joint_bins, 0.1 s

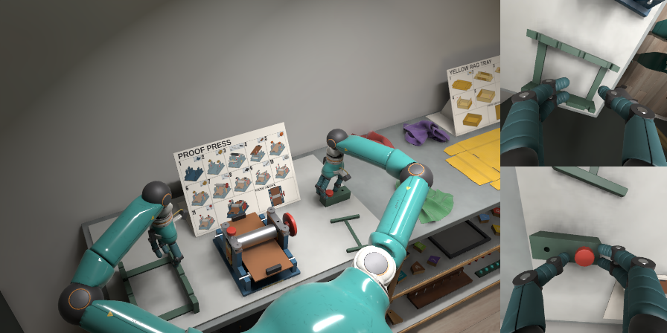R joints 131 97 -106 87 -72 85 101, 510 -474 63, 0 0 -100, -4 100 0, 41, tips 0 -29 146, 12 28 146, -12 28 146. L joints 129 74 -70 107 -65 103 -102, 454 184 181, -1 -1 -100, -98 -20 1, 42, tips 0 30 146, 12 -29 146, -12 -29 146. Torso joints 375. Base. Camera -372 443 1177, 65 -42 -63, -54 -84 0

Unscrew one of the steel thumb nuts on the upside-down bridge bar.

133 129 132 127 128 137 130 82 128 129 128 128 126 128 128 127 128 128 128 128 128 128 128 128 85 128 128 128 128 128 128 128 128 128 128 128 128 128
